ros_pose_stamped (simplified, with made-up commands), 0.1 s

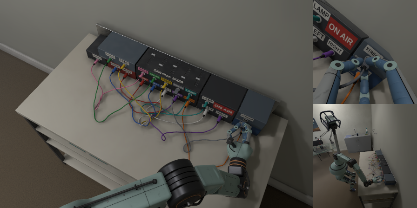R 657 -346 79, 97 23 -2, 23 -96 12, 6, tips 0 -12 145, 10 5 145, -9 4 144. Base. Camera 63 -262 1046, 46 24 -86, 48 -88 2
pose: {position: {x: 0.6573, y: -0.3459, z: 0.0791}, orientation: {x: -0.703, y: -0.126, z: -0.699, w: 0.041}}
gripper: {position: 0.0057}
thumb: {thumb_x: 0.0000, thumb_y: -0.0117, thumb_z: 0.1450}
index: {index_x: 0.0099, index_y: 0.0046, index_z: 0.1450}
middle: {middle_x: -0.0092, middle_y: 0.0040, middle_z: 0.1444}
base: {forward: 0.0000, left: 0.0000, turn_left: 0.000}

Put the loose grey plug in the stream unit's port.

pose: {position: {x: 0.6609, y: -0.3461, z: 0.0789}, orientation: {x: -0.706, y: -0.128, z: -0.695, w: 0.042}}
gripper: {position: 0.0000}
thumb: {thumb_x: 0.0000, thumb_y: -0.0007, thumb_z: 0.1394}
index: {index_x: -0.0072, index_y: -0.0043, index_z: 0.1340}
middle: {middle_x: 0.0056, middle_y: -0.0031, middle_z: 0.1359}
base: {forward: 0.0001, left: 0.0000, turn_left: 0.000}
